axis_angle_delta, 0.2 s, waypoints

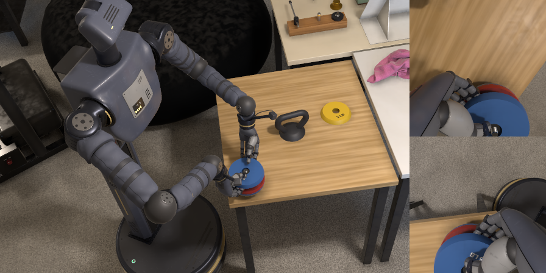R 430 50 105, 26 78 -56, -9 -56 -82, 34, tips 15 22 124, 21 72 125, 4 72 125, -13 72 122, -28 74 109. L 420 154 105, 17 -82 -54, 2 -55 84, 35, tips 15 -22 125, 21 -71 125, 3 -72 125, -13 -72 121, -28 -74 109. Base. Camera 974 -872 1640, -38 53 -76, 89 44 -14

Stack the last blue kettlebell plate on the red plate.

right position: -0.1 -0.6 0.0; rotation: -0.92 -0.09 -0.37 0.2; gripper: 3.1; index: 0.0 -0.6 -0.1; middle: 0.1 -0.2 0.0; ring: 0.0 -0.3 -0.1; little: 0.0 0.0 0.0
left position: -0.2 0.5 0.0; rotation: 0.99 0.02 0.12 0.3; gripper: 3.0; thumb: 0.0 0.0 0.0; index: 0.0 0.7 -0.1; middle: 0.1 0.1 0.0; ring: 0.1 0.2 0.0
base: 0.0 0.0 0.0
